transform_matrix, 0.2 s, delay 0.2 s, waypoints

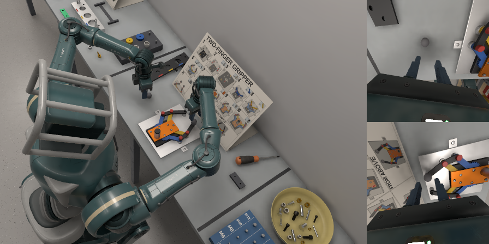R 531 12 897, 0 0 -100, -100 0 0, 34. L 412 242 865, -1 0 -100, -26 -97 0, 37. Base. Camera -41 -488 1995, 39 38 -84, 82 -55 13
right matrix: 0.002 -1.000 0.000 0.531 -1.000 -0.002 0.003 0.012 -0.003 0.000 -1.000 0.897; gripper: 0.034
left matrix: 0.966 -0.259 -0.007 0.412 -0.259 -0.966 -0.003 0.242 -0.006 0.004 -1.000 0.865; gripper: 0.037
base: 0.000 0.000 0.000

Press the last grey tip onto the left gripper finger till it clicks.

right matrix: -0.007 -1.000 0.000 0.531 -1.000 0.007 0.004 0.011 -0.004 0.000 -1.000 0.906
left matrix: 0.966 -0.260 -0.002 0.449 -0.260 -0.966 -0.001 0.250 -0.002 0.001 -1.000 0.848
base: 0.000 0.000 0.001
